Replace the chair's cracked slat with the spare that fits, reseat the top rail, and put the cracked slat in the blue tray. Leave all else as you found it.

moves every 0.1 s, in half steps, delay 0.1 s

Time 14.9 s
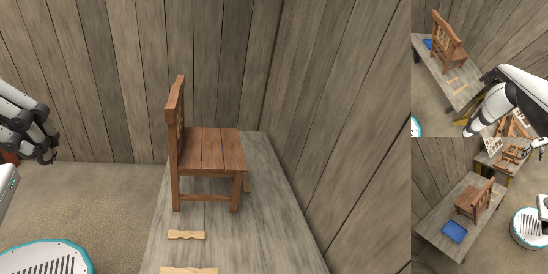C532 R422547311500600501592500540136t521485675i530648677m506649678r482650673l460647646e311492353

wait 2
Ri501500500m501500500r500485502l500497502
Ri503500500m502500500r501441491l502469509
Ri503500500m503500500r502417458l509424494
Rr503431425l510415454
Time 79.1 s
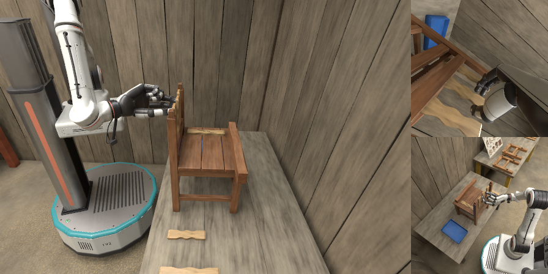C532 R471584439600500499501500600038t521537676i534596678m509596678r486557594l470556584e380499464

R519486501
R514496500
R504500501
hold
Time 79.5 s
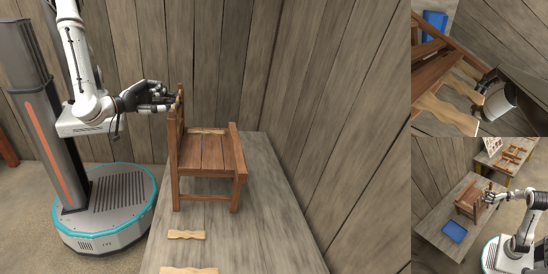C532 R474582439600500499501500600038t521537676i534596678m509596678r486557594l470556584e380498467

hold
Rt500502500i500496500m500497500
Rt500505500i500494500m500495500
Ri500494500m500495500
Rt500499500i500499500m500499500
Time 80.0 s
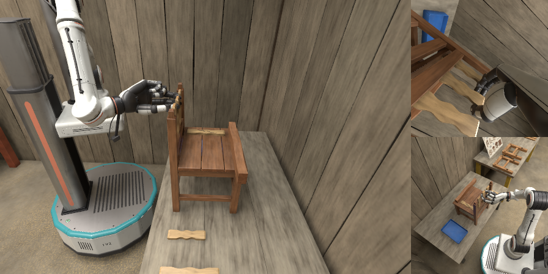C532 R474582439600499499501500600034t521538677i534593678m509594678r486557594l470556584e380498467

Rt500504499i500497499m500499499r500500499
Rt501508498i499496498m500497498r500500496l500501497
Rt501511497i499495498m500496498l501500496
Rr500500496l501501496
Rr500500496l501501496
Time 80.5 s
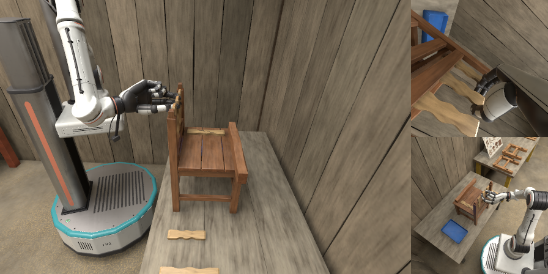C532 R474582439600499499501500600032t521539676i534592678m509592677r486557591l470556582e380498467

Rt501509498i499494499r500500496
Rr500501496l500501497
Rr500501496l500501497
R498498503
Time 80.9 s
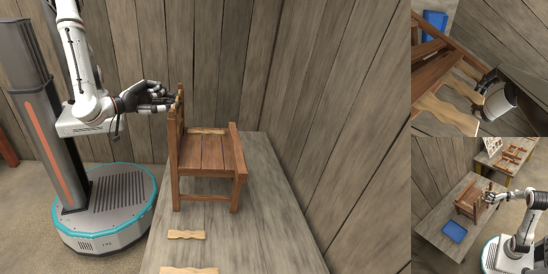C532 R474582439600499499501500600032t521540676i533592678m509592677r486557586l470557577e380498467

R495498507r499501496l500501497
hold
R498500503
Rr500502498l500501499
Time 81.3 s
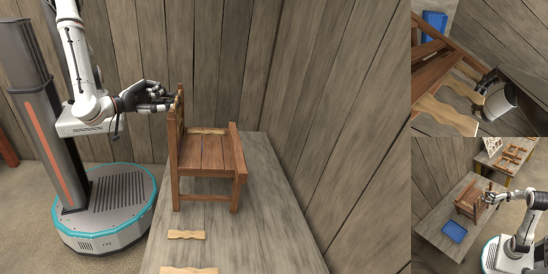C532 R474582440600499499501500600032t521540676i533592678m509593677r486558581l469559574e380498467

hold
Rt501507499i500496499m500497499r500501499
Rt500502500i500499500m500499500r500499501l500499500
Rt500499500i500501500m500501500l500499501
Ri500502500m500502500
Rt500499500i500502500m500502500
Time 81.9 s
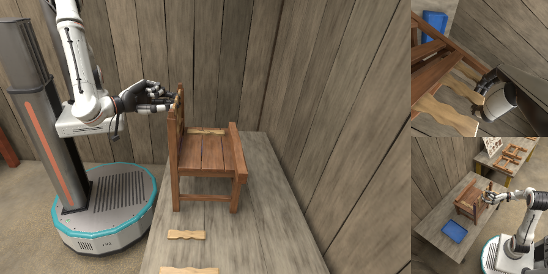C532 R473582440600499499501500600034t521538676i534593678m509593678r486558581l468559573e380498467

Rt500498500i500502500m500502500
hold
Rt500499500i500503500m500501500r500499503l501500502
R497498500m500501500r500499506l501498505
R490498500m500501500r500499504l500499505
R479498502r499501506l501498506
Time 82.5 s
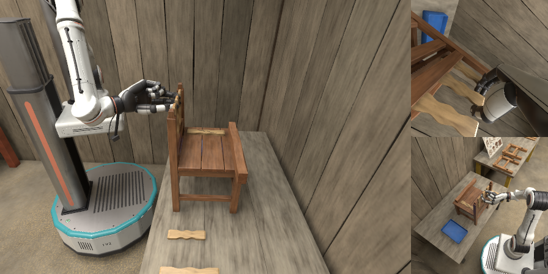C532 R473582440600499499501500600039t521536676i534597678m509596678r486557584l469558576e380498467

R467498501m500501500r500501505l501498505
R460496501r500501505l501498504
R464494502r500500503l500500502
R474496502r500499502l501500502
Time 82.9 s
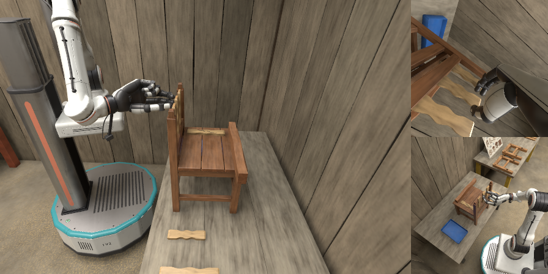C532 R467581440600499499501500600040t521536676i534597678m509597678r486558591l469555583e377497468

R488498504r500499502
hold
hold
R500500500
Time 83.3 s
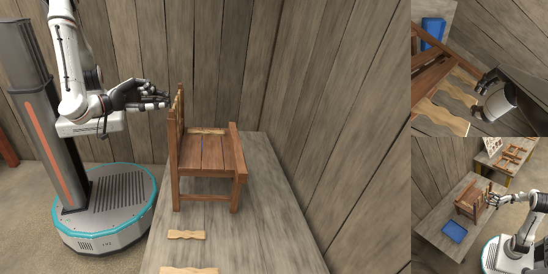C532 R463581440600499499501500600040t521536676i534597678m509597678r486557594l470555585e376496469

hold
hold
R487490501497494505500t501498500i500502499m500502500
R474480502493486510500
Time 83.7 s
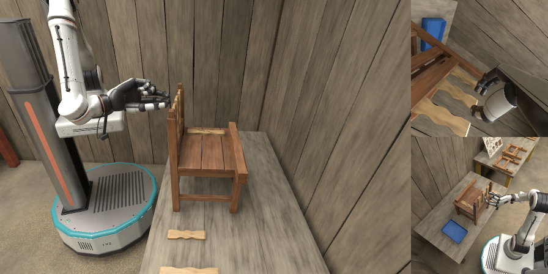C532 R463581440600500499501500600040t521536676i534597678m509597678r486557594l470555585e376496469

R463466501492478519500i500501500
R464456499490476528500t500499500
R479442495491480538500
R503436495495488543500
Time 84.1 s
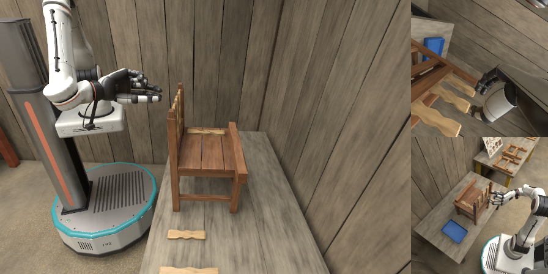C532 R456574441598516514485505599044t522534676i534599678m509599678r486557594l470555585e372494475

R531436495501498547500
R549442493507508546500
R567448491510518546500
R577456491512526545500
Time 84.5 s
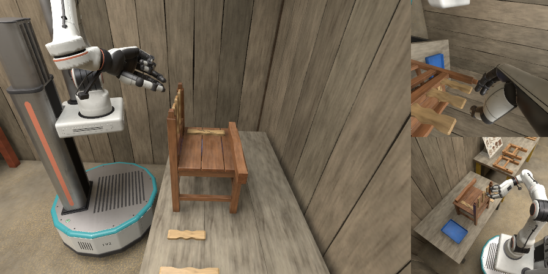C532 R462563439586549514485497599044t521534676i534599678m509599678r486557594l470555585e372492484

R586472492517534546500
R590486490517538546500
R593502489518544544500
R590514490517548541500
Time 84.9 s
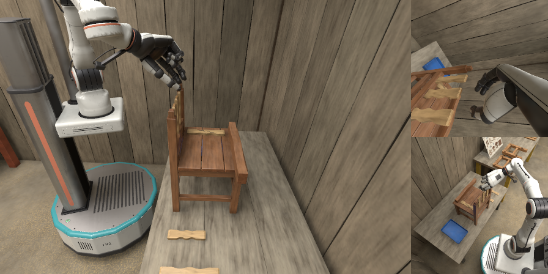C532 R480559436564577504513484598044t521534676i534599678m509599678r486557594l470555585e377493482

R585524491517550539500
R581532489516552536500
R580540487516554533500
R580546487514556529500
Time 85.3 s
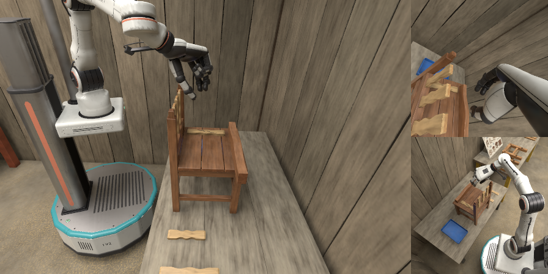C532 R497567433536593497553482583044t521534676i534599678m509599678r486557594l470555585e387496477

R581552489512558528500
R580556487510558524500
R584564485508560520500
R582568484506560516500
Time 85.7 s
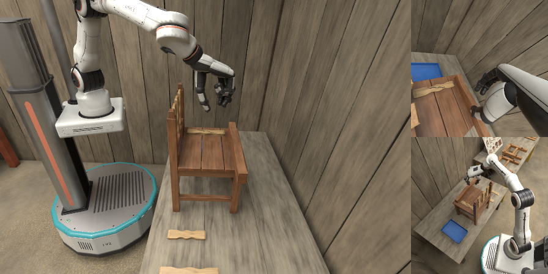C532 R514579430511599498585492551044t521534676i534599678m509599678r486557594l470555585e398501473

R582574484504560512500
R579578485501558508500
R568580487500548503500
R550574491497534498500
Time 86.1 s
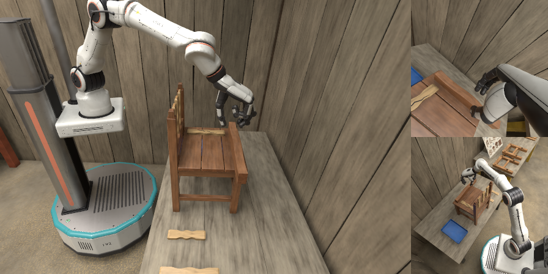C532 R531595427499600501599501510044t521534676i534599678m509599678r486557594l470555585e411510471

R525558496495518497500
R506540499
R496524499
hold
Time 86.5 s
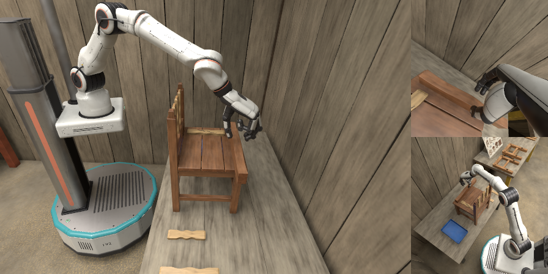C532 R536607426499600500600501498044t521534676i534599678m509599678r486557594l470555585e417514470

hold
hold
R496500502
hold
